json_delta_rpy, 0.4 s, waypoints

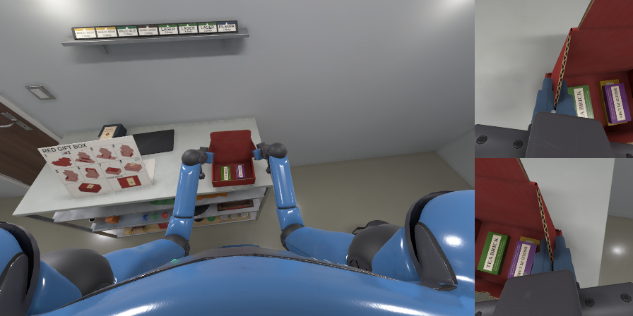R 598 -136 163, 58 25 -78, 39 -92 0, 6. L 595 111 163, 60 -17 -78, -26 -97 1, 6. Base. Head -4 56. Camera 101 -5 851, 56 -4 -83, -7 -100 0

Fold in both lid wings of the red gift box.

{"right": {"position": {"x": -4.0, "y": 19.3, "z": -1.5}, "rotation": {"roll": -0.1, "pitch": -0.6, "yaw": -24.2}, "grip": 0.00}, "left": {"position": {"x": -9.7, "y": -17.4, "z": -5.2}, "rotation": {"roll": -1.5, "pitch": -5.4, "yaw": 19.9}, "grip": 0.00}}
